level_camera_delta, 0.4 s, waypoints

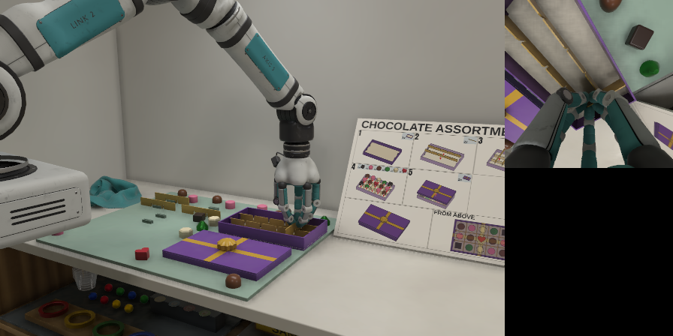R 96 350 1042, 0 100 0, 87 0 -49, 9, tips 0 -11 145, 10 -3 147, 7 11 147, -7 11 147, -10 -3 147. Base. Camera 401, 0 21 98, 100 1 0

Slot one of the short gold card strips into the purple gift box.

R500495500500500500513t500490501i510498500m504504500r496504500l489498500 B500500500
